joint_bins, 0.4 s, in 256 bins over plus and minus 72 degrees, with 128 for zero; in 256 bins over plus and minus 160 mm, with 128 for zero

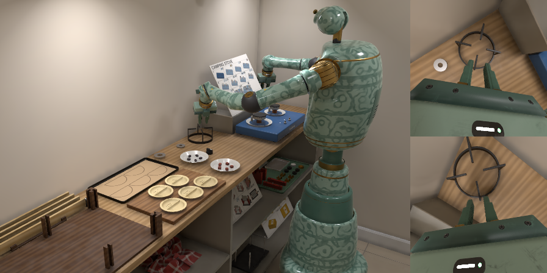R joints 55 54 -46 68 84 -100 88, 537 -524 979, 16 -20 -97, -78 -63 0, 24. L joints 67 28 -62 62 96 -78 -4, 633 175 983, 28 -37 -89, -79 -62 0, 24. Torso joints 416. Base. Camera -263 2016 1706, 40 -84 -37, -90 -43 0

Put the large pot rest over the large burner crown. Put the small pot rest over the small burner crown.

126 125 128 123 124 133 126 55 125 126 129 122 126 133 121 57 128 128 128 128
